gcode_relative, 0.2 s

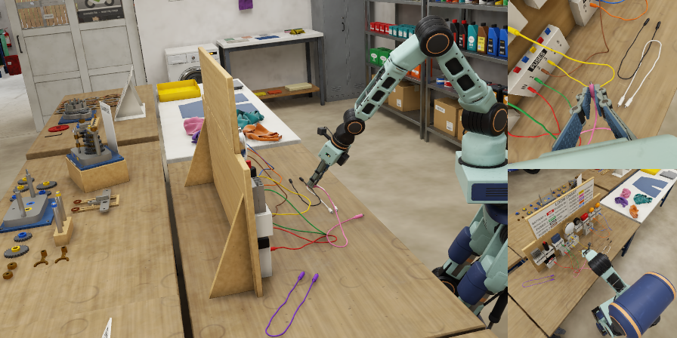R 582 16 150, 53 -23 -82, -39 -92 0, 10. Base. Camera 365 1752 855, 22 -91 -34, -97 -20 -10

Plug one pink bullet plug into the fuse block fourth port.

G91 G1 X22.8 Y-5.1 Z1.1 A0.1 B0.0 C8.2 S0.0
